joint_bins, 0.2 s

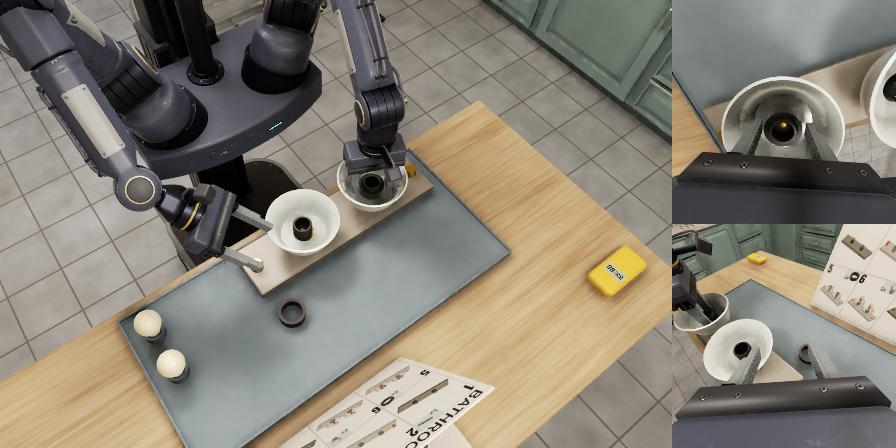R joints 0 17 -13 117 70 32 59, 506 -173 167, 57 57 -59, 70 -71 0, 68. L joints -35 40 -26 96 -4 51 172, 478 102 89, 0 0 -100, -40 -92 0, 60. Torso joints 530. Base. Camera 948 -348 1006, -41 31 -86, 59 80 1

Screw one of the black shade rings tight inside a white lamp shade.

128 128 128 128 128 128 128 157 128 128 128 127 128 130 130 140 128 128 128 128
